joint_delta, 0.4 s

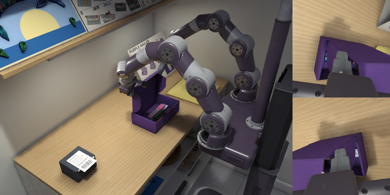R joints 5 20 23 85 36 46 -21, 536 -134 210, 23 40 -88, -8 -90 -43, 0. L joints 4 29 6 94 37 45 -23, 542 128 209, 23 -41 -88, 6 -90 43, 0. Torso joints 718. Base. Camera -198 1006 962, 49 -67 -56, -82 -57 -3

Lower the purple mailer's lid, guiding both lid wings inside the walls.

R488490504513498499510500 L490493504511500503501500 B500500500
